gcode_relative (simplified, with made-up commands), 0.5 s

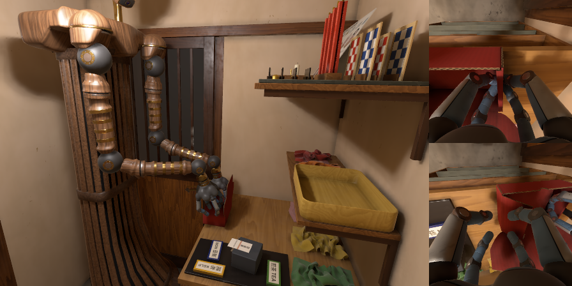R 524 21 931, 22 22 -95, 69 66 31, 56, tips 0 -38 179, 36 -1 178, 0 38 179, -38 0 179. L 535 248 854, 24 0 -97, -69 71 -17, 10, tips 0 16 177, 14 -1 177, 1 -14 177, -15 2 177. Base. Camera 815 -1073 1624, -25 93 -26, 97 26 2

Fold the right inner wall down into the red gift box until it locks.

T1 G91 G1 X7.6 Y23.5 Z-38.1 A-4.8 B-2.4 C-0.2 S55.5
T1 M100 (index) 2.1 1.4 0.9
T2 G91 G1 X-0.1 Y0.3 Z0.0 A0.0 B0.0 C0.0 S0.0
T2 M100 (thumb) 0.0 0.0 0.9
